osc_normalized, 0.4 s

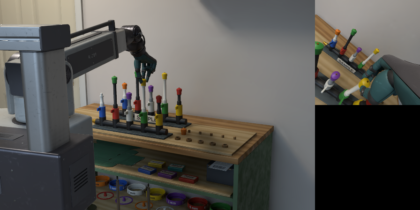R 696 -56 1087, 2 1 -100, 98 -18 2, 16, tips 15 31 121, 24 62 123, 7 63 122, -8 29 64, -17 31 56. Base. Camera -927 -699 1384, 92 33 -23, 33 -94 -1

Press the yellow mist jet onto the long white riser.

[0.000, 0.001, 0.077, 0.000, 0.000, 0.000, 0.59, -0.013, -0.104, 0.035, 0.010, 0.057, 0.013, 0.003, 0.063, 0.018, 0.002, -0.002, 0.009, 0.000, 0.000, 0.000, 0.000, 0.000, 0.000]
